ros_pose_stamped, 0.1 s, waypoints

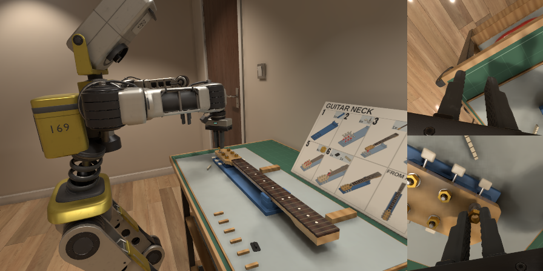R 490 80 91, -1 0 -100, -53 85 0, 13. L 438 346 164, 0 1 -100, 60 -80 0, 25. Base. Camera 39 -797 402, 38 89 -26, 91 -41 -8
right_pose: {position: {x: 0.4895, y: 0.0797, z: 0.0912}, orientation: {x: 0.276, y: -0.961, z: 0.001, w: 0.004}}
right_gripper: {position: 0.0131}
left_pose: {position: {x: 0.4376, y: 0.3458, z: 0.1641}, orientation: {x: -0.949, y: -0.316, z: -0.003, w: 0.002}}
left_gripper: {position: 0.0249}
base: {forward: 0.0000, left: 0.0000, turn_left: 0.000}

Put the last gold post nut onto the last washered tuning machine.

right_pose: {position: {x: 0.4893, y: 0.0795, z: 0.0763}, orientation: {x: 0.276, y: -0.961, z: 0.001, w: 0.003}}
right_gripper: {position: 0.0002}
left_pose: {position: {x: 0.4377, y: 0.3460, z: 0.1639}, orientation: {x: -0.950, y: -0.313, z: -0.003, w: 0.001}}
base: {forward: 0.0000, left: -0.0001, turn_left: 0.000}
